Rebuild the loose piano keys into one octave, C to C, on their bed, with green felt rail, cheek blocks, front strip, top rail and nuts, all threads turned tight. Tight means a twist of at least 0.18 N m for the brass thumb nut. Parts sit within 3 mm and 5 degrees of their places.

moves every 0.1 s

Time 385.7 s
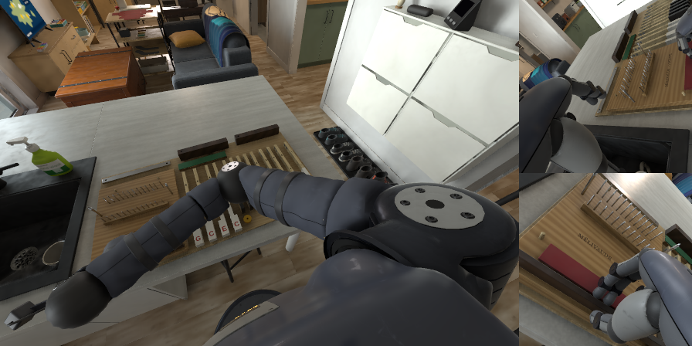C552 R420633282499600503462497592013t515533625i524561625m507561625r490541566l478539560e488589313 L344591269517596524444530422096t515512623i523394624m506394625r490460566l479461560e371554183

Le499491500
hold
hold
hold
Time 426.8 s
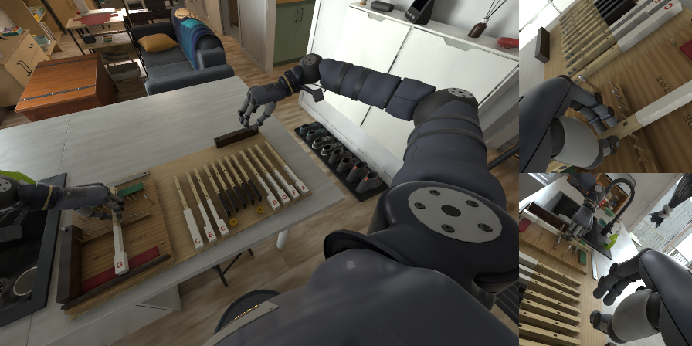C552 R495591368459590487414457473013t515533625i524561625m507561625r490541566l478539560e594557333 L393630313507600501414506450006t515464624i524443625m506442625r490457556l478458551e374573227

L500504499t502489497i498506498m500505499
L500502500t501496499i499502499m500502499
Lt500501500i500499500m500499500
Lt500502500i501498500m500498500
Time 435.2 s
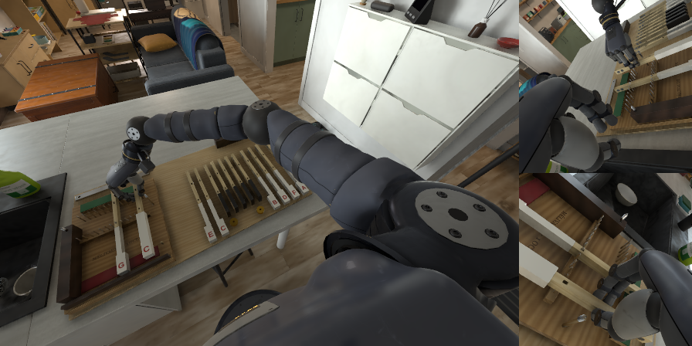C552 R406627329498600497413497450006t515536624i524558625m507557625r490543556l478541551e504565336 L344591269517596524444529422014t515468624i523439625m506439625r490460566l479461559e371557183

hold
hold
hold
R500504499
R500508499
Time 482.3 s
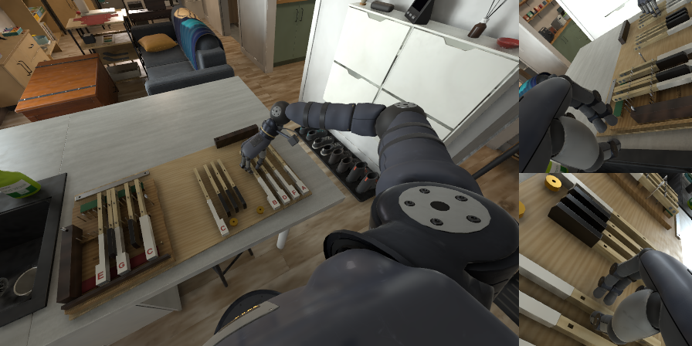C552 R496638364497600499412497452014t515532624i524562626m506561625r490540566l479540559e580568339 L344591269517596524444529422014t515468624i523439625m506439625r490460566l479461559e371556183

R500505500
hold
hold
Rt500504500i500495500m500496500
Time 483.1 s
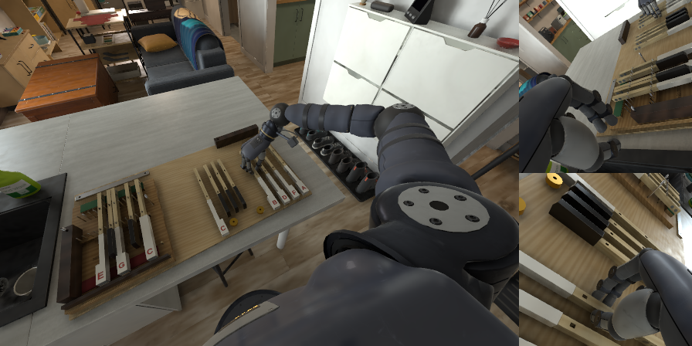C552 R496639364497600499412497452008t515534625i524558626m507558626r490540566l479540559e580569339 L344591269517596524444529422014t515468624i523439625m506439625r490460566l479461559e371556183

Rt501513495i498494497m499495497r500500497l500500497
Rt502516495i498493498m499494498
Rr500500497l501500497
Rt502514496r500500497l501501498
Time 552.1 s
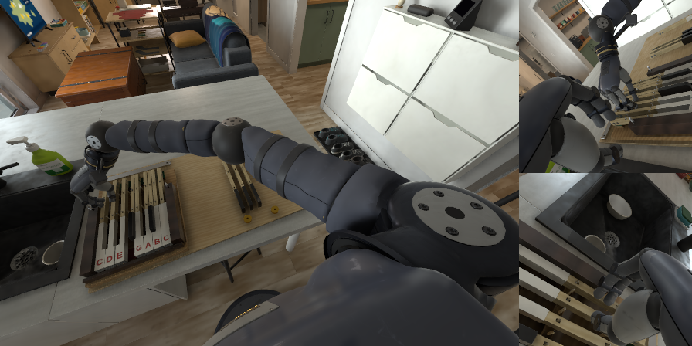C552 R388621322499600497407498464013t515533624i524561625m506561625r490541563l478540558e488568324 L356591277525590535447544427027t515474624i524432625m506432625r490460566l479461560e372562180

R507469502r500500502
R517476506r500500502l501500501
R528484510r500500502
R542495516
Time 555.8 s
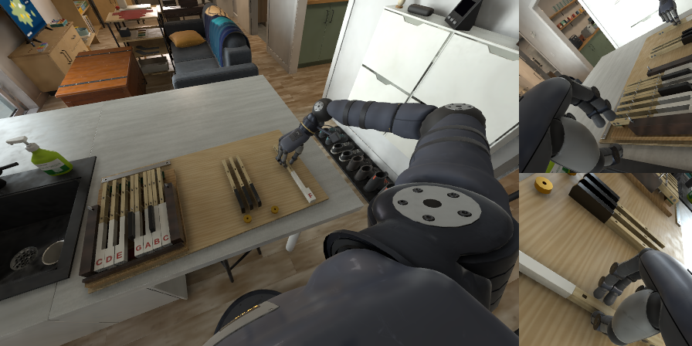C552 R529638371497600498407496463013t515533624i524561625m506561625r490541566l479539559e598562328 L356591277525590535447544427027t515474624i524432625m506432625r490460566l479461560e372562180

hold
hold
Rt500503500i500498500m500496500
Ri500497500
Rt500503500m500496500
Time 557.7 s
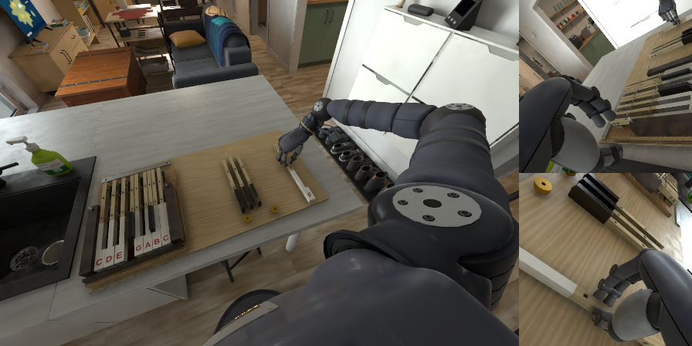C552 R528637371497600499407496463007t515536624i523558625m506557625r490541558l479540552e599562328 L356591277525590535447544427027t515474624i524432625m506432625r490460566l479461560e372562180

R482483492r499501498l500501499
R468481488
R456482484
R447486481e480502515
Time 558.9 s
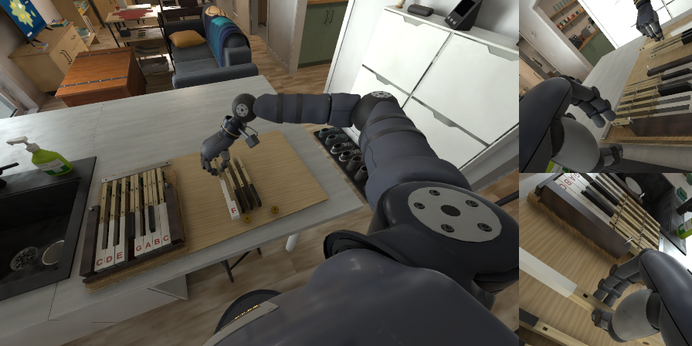C552 R465620347497600498407497463007t515536624i523558625m506557625r490542556l478541551e564565345 L356591277525590535447543427027t515474624i524432625m506432625r490460566l479461560e372562180

R441489478t500512496r500501499l500501499e446498509
R441489478
R440488477
R440488477
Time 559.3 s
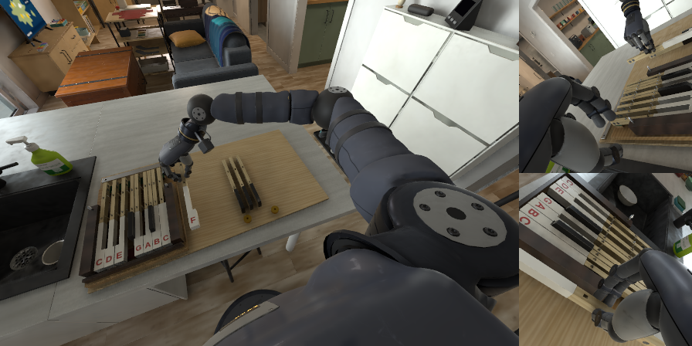C552 R439615338497600498407497463007t514536624i523558625m506557625r490543555l478542550e540564348 L356590277525590535447543427027t515474624i524432625m506432625r490460566l479461560e372562180

R440488478501499501500e440494492
R441489478e442491488
R442490478
R448495480
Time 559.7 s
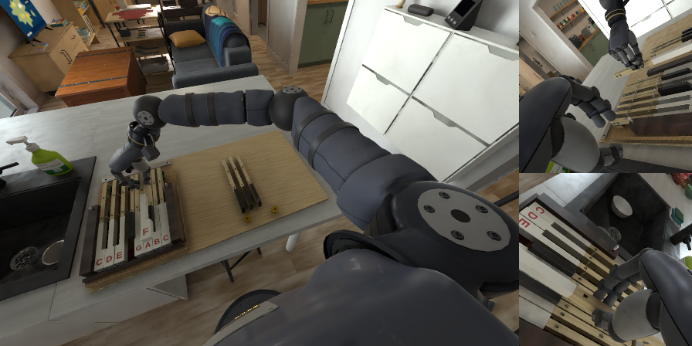C552 R413611329497600499408497462007t514536624i523558625m506557625r490543555l478542550e515562343 L356591277525590535447543427027t515474624i524432625m506432625r490460566l479461560e372562180

R457501484
R471510490
R483518494
R493522498
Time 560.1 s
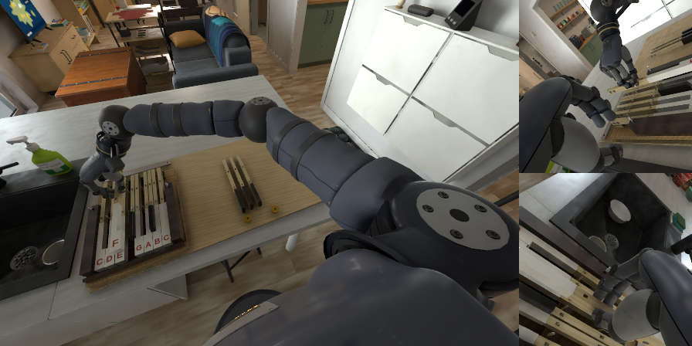C552 R399615323497600499408497462007t514536624i523558625m506557625r490543555l478542550e501564335 L356591277525590535447544427027t515474624i524432625m506432625r490460566l479461560e373562181

R499522500
R501517501e500505499
R501511501e500501500
R500504500e500500500
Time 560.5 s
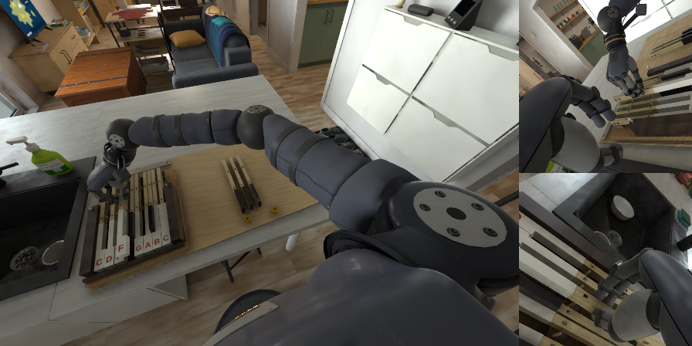C552 R399622323497600499408496462007t514536624i523558625m506557625r490543555l478542550e500567334 L356591277525590535447544427027t515474624i524432625m506432625r490460566l479461560e372562180

Re500501500
hold
hold
hold
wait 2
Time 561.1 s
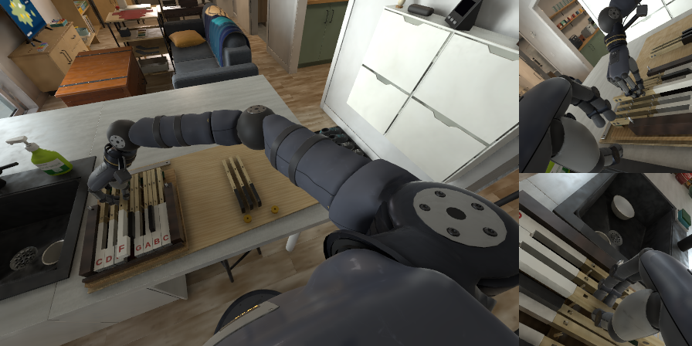C552 R399622323497600499408496462007t514536624i523558625m506557625r490543555l478542550e500567334 L356590277525590535447544427027t515474624i524432625m506432625r490460566l479461560e372562180

R500501501501500499500t499512496i500496499m499492497
R500503501
R500504500500499500500
R501505500
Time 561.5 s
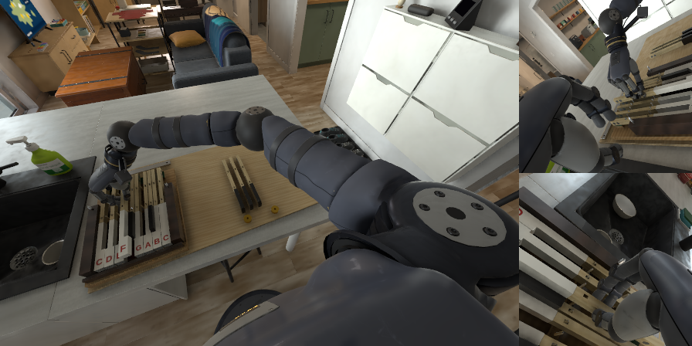C552 R399623323497600500408497461007t514536624i524558625m506557625r490543555l478542550e500568334 L356590277525590535447544427027t515474624i524432625m506432625r490460566l479461560e372562180

R501505500500500500500
R501505500
R500504500
hold
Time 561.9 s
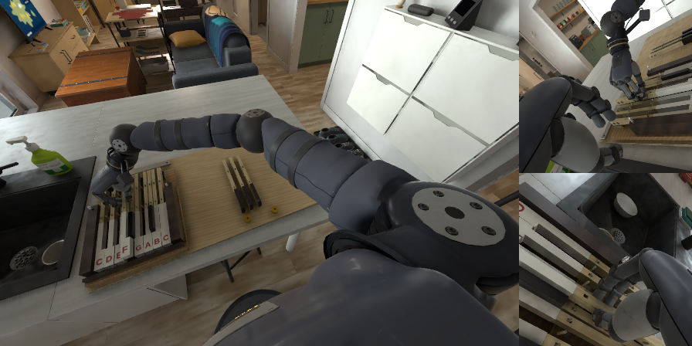C552 R399626323497600500408497461007t514536624i524558625m506557625r490543555l478542550e500569333 L356590277525590535447544427027t515474624i524432625m506432625r490460566l479461560e372562180

hold
hold
hold
hold
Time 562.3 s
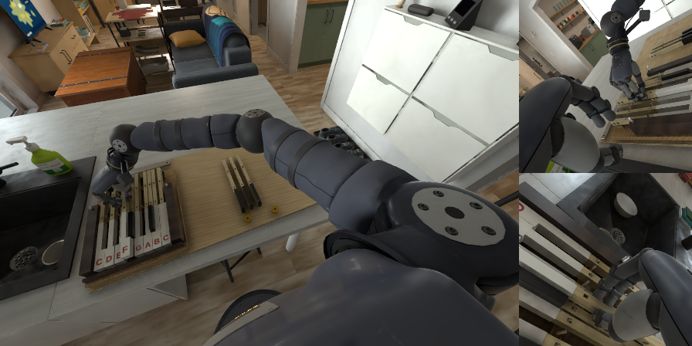C552 R399625323497600500408497461007t514536624i524558625m506557625r490543555l478542550e500569333 L356590277525590535447544427027t515474624i524432625m506432625r490460566l479461560e372562180

R501499500
hold
hold
R501502500
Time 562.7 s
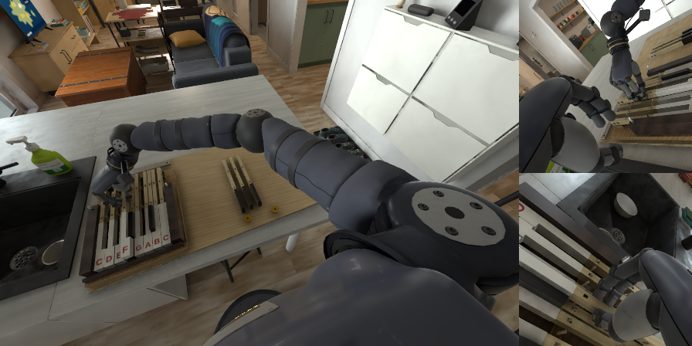C552 R399625323497600500408497461007t514536624i524558625m506557625r490543555l478542550e500569333 L356590277525590535447544427027t515474624i524432625m506432625r490460566l479461560e372562180

R501505500
R501505500
R501503500t500509497i499497499m500494497
Rt500503499i500499500m500498499
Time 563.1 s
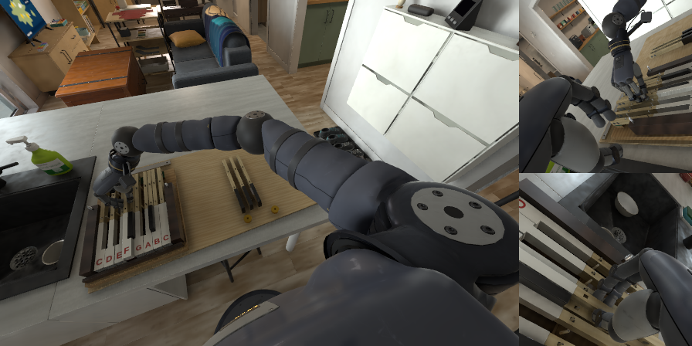C552 R399627323497600500408497461007t514536624i523558625m506558625r490543555l478542550e500570333 L356590277525590535447544427027t515474624i524432625m506432625r490460566l479461560e372562180

R501501500t500499500i500501500m500501500
Rt500498500i500502500m500502500
Rt500498500i500502500m500502500
hold
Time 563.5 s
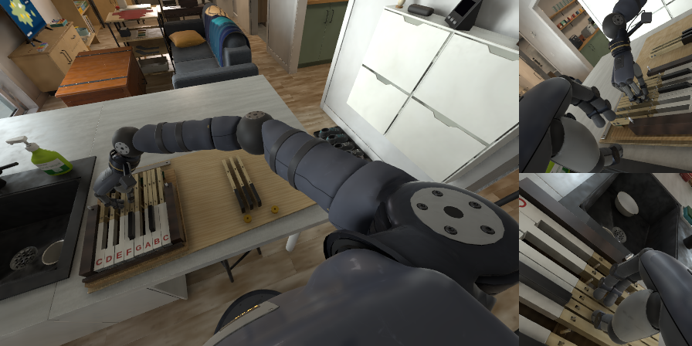C552 R399627323497600500408497461011t514534624i524560625m506560626r490543555l478542550e500570333 L356590277525590535447544427027t515474624i524432625m506432625r490460566l479461560e372562180

hold
hold
hold
R502496501 L506501502500501500500t500495500i500504500m500505500
R505493503500500501500 L514503505
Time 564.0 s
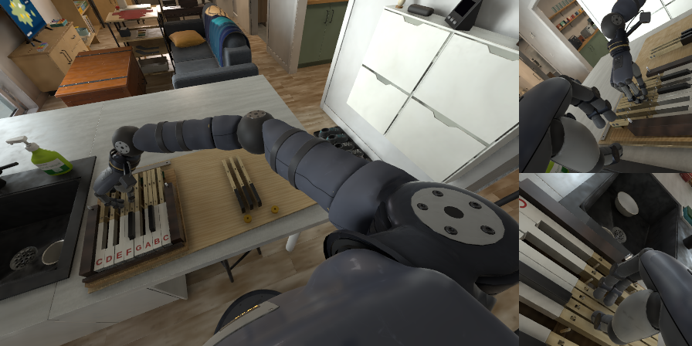C552 R400626324497600500408497461012t514533624i524561625m506560626r490543555l478542550e501570333 L358591278526590535447544427023t515472625i524434625m506434625r490460566l479461560e373562180

R514488507499501502500m500501500r500499504l500498503 L528507509500503500500t500495500i500504500m500505500
R525484512498501503500l500499503 L540510513500505501500i500501500m500501500
R537481518498501504500r500498507l501498505 L551513517499506501500t501491498i499504499m500504499r500499499l500499498
R546481522498501505500r500499504l501499503 L558515520499506500500t500497499i500501500m500501500r500499500l500499500
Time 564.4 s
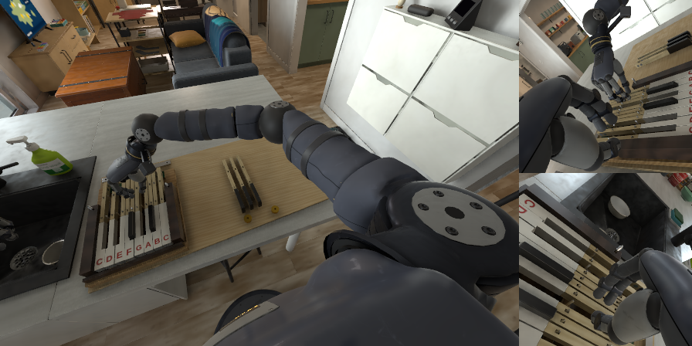C552 R411620329492600498408492463013t514533624i524561625m506561626r490541561l478540555e513568340 L376596284527591532441542431011t515465624i523438625m506439625r490460565l479461559e373563180

R552481525497501506500t501499501e560496520 L561515521500507500500t501491497i499505499m500505498r500500499l500500499e498507509
R554481525497501506500r500500502l500500502 L561515520500507500500t500501500i500499500m500501500r500500501l500500501e498508513
R555481525497501506500t501499500r500500502 L561515520500507501500t500494498i499502499m500503499r500500499l500500499e498513517
R555482525497501506500r500500502 L561516520500507501500t499506502i501499501m500498501r500500501l500500501e498516523
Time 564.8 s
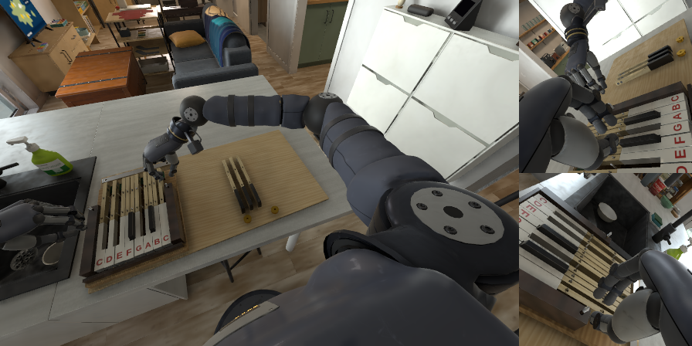C552 R434612340482598495408482465014t515532625i524561625m506561626r490540564l478540557e539567347 L402603292530591529434541437005t516461622i523440624m506441624r490459565l479461559e372568186

R555483526497501506500r500500502l501500502 L560516520500507500500e498516528
R554483526497501506500 L560516520500507500500e499516532
R554482526497501505500 L560516520500506500500e501517536
R554482526497501505500 L560515520500506500500e503517540
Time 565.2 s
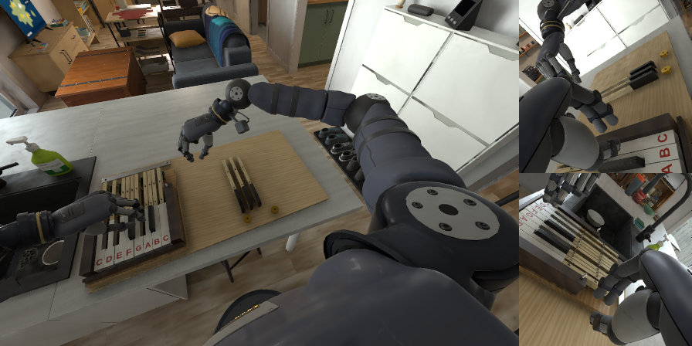C552 R457604350474596492410472468014t515532624i524561625m506561626r490540566l479539559e564567345 L428610301532591525428541444013t515467624i524439625m506439625r490460566l479461560e372575199

R555482525497501506500 L560515520500507501500e506518544
R555482526497501506500 L561516520500507501500e509517547
R554482526497501506500 L561516520500507500500e512515549
R552483525497501506500 L560515521500507500500
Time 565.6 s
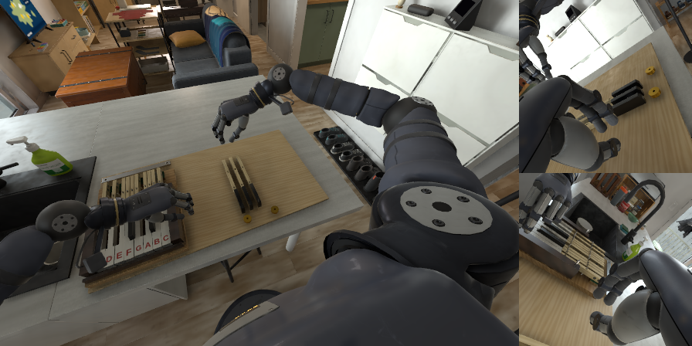C552 R479596361464593489412463471014t515532624i524561625m506561626r490540566l479539559e583565338 L454617309534592521422540452013t515467624i524439625m506439625r490460566l479461560e375582219

R546485522497501505500 L560516521500506501500
R538487518498500504500 L560516520500506501500
R526491513499500503500 L559516520500507500500
R516495508 L558515520500507500500e534512546
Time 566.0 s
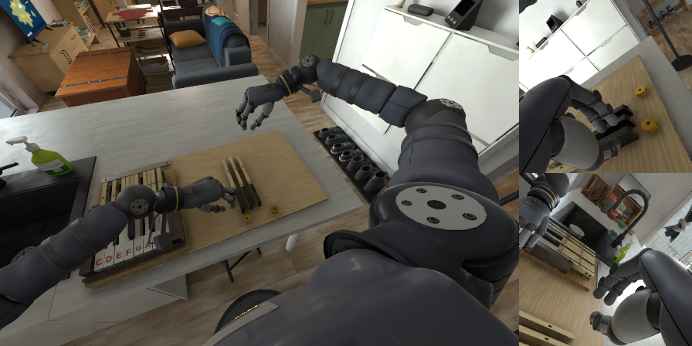C552 R494591368459590487414457472014t515532624i524561625m506561626r490540566l479539559e592563333 L480624318535592517417539460013t515467624i524439625m506439625r490460566l479461560e387588241

R507498503499500500500 L553514518500506500500e534508541
L544512515500504501500
L531509510500503500500
L518505506501502500500
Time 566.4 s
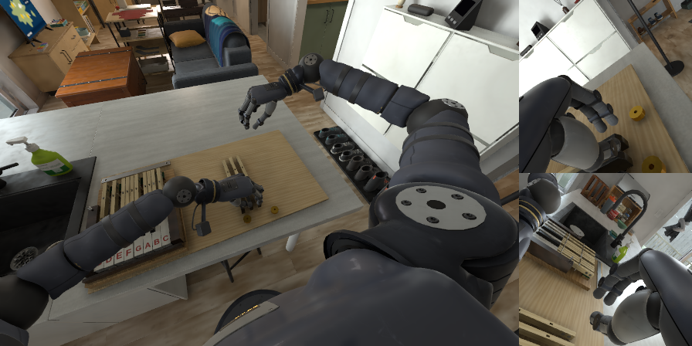C552 R495591368459590487414457472014t515532624i524561625m506561626r490540566l479539559e593562332 L497628323536592514415539465013t515467624i524439625m506439625r490460566l479461560e400592255

L507502503
hold
hold
hold
L500505499
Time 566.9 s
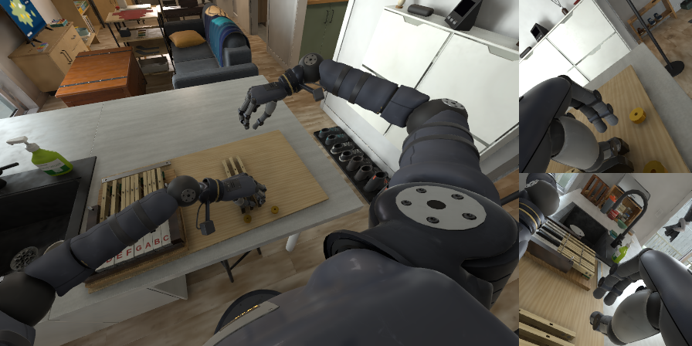C552 R495591368459590487414457472014t515532624i524561625m506561626r490540566l479539559e593562332 L498629324536592515414539466013t515467624i524439625m506439625r490460566l479461560e402592256

L500510499
L500511499
L500509500
L499506500
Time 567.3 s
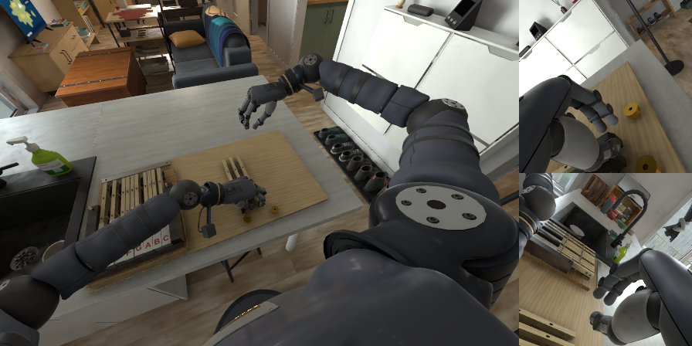C552 R495591368459590487414457472014t515532624i524561625m506561626r490540566l479539559e593562332 L498633324536592515415539465013t515467624i524439625m506439625r490460566l479461560e403595255

L499503501
L498501503
L498500505
L497500506
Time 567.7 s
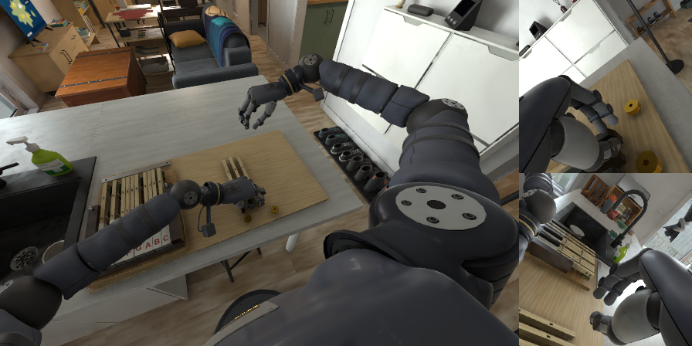C552 R495591368459590487414457472014t515532624i524561625m506561626r490540566l479539559e593562332 L497634325536592515415539465013t515467624i524439625m506439625r490460566l479461560e403595256

L497500507
L498500506
L498500506
L498500506
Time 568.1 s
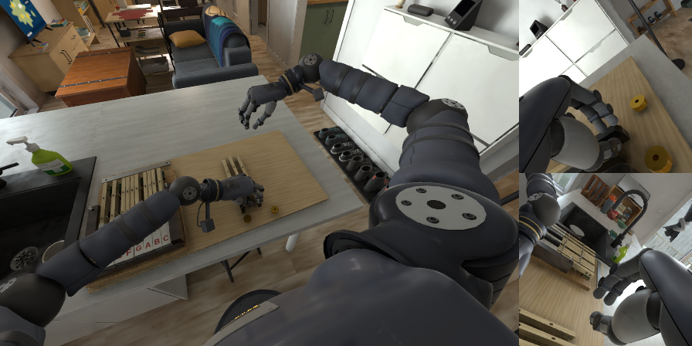C552 R495591368459590487414457472014t515532624i524561625m506561626r490540566l479539559e593562332 L496634327536592515415539465013t515467624i524439625m506439625r490460566l479461560e404595256

L497500506
L497500506
L497500506
L497500506
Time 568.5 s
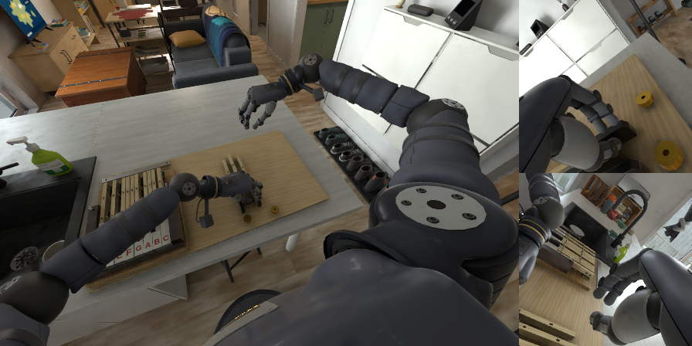C552 R495591368459590487414457472014t515532624i524561625m506561626r490540566l479539559e593562332 L495634330536592515415539465013t515467624i524439625m506439625r490460566l479461560e405595257

L497500506t499501500
L498500506
L498499506
L499494502
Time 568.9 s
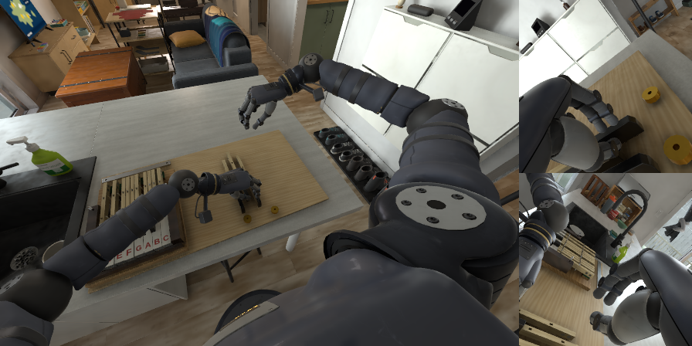C552 R495591368459590487414457472014t515532624i524561625m506561626r490540566l479539559e593562332 L494634333536592515415539465014t515468624i524439625m506439625r490460566l479461560e406595258

L500490499
L500490500500500501500
L498492503499500502500
L495494511497500506500
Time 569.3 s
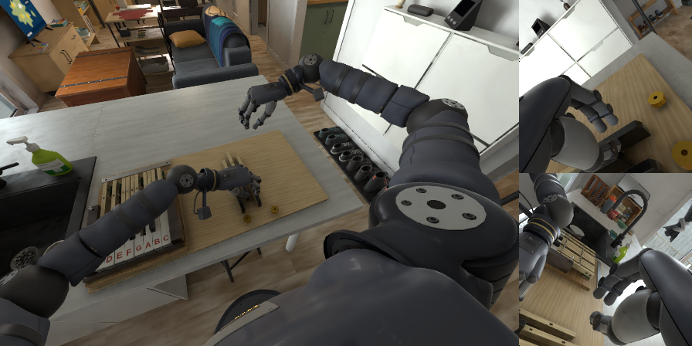C552 R495591368459590487414457472014t515532624i524561625m506561626r490540566l479539559e593562332 L494630333534593514414537465014t515468624i524439625m506439625r490460566l479461560e405593260

L490494520495500511500e506474523
L487496527494500515500e513467530
L485500530493500517500
L487503527494500516500
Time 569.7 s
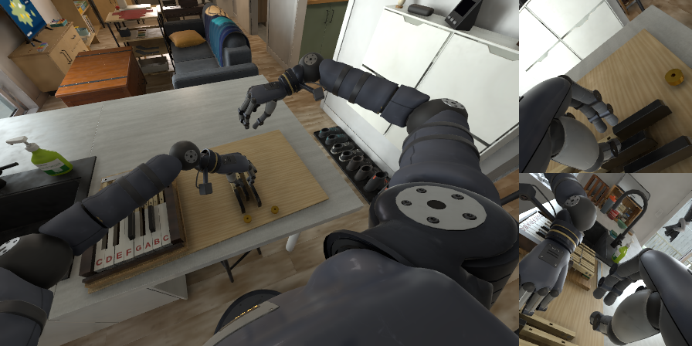C552 R495590368459590487414457472014t515532624i524561625m506561626r490540566l479539559e593562332 L488629343516599506409517463014t515468624i524439625m506439625r490460566l479461560e411581270

L489505521495500513500
L493505511497500507500
L497504504499500503500
L499503501
